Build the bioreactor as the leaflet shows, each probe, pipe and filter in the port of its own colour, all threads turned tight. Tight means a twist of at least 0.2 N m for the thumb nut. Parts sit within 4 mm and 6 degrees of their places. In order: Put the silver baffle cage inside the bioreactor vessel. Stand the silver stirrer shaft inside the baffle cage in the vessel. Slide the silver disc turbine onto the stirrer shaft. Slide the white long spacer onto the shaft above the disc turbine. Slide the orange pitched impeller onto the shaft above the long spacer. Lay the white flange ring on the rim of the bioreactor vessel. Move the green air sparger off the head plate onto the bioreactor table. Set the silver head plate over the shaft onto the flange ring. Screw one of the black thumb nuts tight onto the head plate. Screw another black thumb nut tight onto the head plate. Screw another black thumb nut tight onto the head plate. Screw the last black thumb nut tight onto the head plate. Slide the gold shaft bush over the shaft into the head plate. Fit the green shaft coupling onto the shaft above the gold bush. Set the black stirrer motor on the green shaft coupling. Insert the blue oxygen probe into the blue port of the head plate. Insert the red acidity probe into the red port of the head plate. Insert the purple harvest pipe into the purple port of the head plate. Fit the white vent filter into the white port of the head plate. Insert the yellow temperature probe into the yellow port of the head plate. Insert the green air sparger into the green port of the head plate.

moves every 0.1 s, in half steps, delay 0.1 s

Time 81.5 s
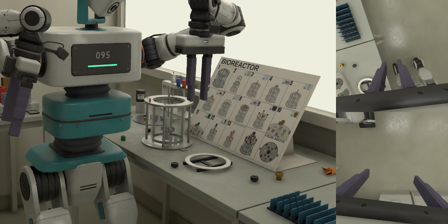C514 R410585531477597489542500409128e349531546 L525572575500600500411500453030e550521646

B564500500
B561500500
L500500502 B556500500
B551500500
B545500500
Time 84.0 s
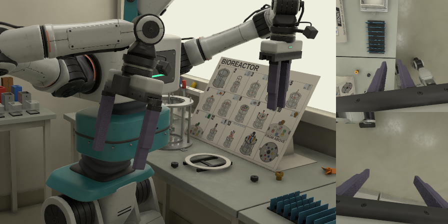C514 R478585486481597483568500427128e419531479 L574572563500600500430500429030e579521637

hold
L502502502500500500530
L514512518500504500500
L530526537500508500500
L544540555500512500500
L553548564500514500500
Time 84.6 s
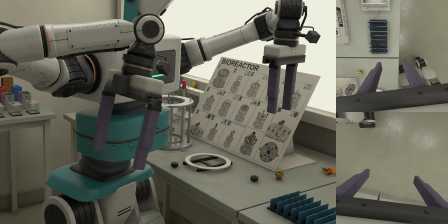C514 R478585486481597483568500427128e419531479 L579576569500600500427500432060e581524641

L555550568500516500500
L557550571500516500500e505532569
L557550571502516500500e501530566
L557550571500516500500e497530562
L555552570500516500500
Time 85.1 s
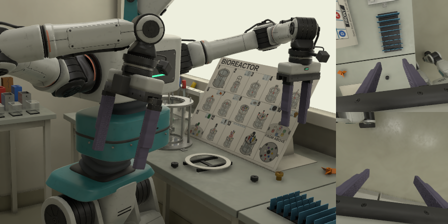C514 R478585486481597483568500427128e419531479 L595590588499600500417499444060e583534660

L557550571500514498500
L557550571502514498500
L557550571502516500500
L557550569500516500500
L557550569500516498500
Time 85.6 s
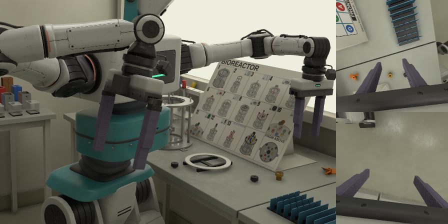C514 R478585486481597483568500427128e419531479 L610605608499600500410499456060e581543675

L557550571500516498500e486518535
L557550571500516498500e487516531
L557550569500516498500e489516523
L557552569500516500500e492514515
L557550571500514500500
